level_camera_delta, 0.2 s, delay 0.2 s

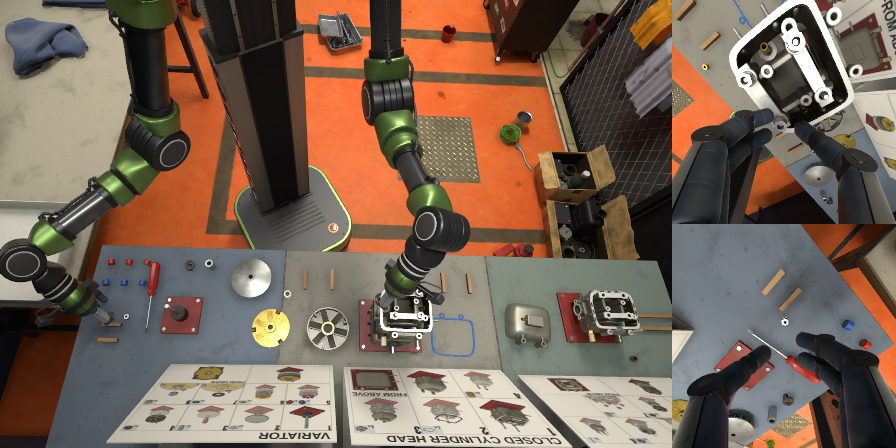R -520 950 189, 0 100 0, -74 0 67, 25, tips 0 -22 145, 12 20 147, -12 20 147. L 164 830 209, 0 100 0, -65 0 -76, 21, tips 0 20 146, 12 -19 147, -12 -19 146. Base. Camera 1080, 4 91 41, 100 -4 0

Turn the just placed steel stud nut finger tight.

R500500500500500500501t500500501i500500500m500500500 L501503509500457499501i500499500m500500500 B500500500
